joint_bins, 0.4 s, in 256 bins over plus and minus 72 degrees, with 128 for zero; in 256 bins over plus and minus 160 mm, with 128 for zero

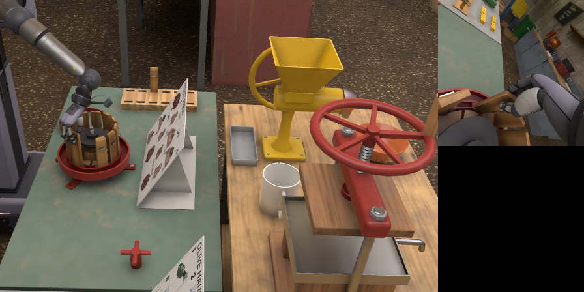R joints 122 60 11 62 -86 -74 122, 384 -611 181, -1 -3 -100, -62 -78 3, 9, tips 12 27 104, 20 47 106, 5 50 104, -8 36 48. Torso joints 827. Base. Camera 756 -2003 1225, 6 79 -60, 100 -3 6

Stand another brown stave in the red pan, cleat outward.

127 128 128 128 128 129 129 0 128 128 128 128 128 128 128 128 128 128 128 128 128 128 128 128
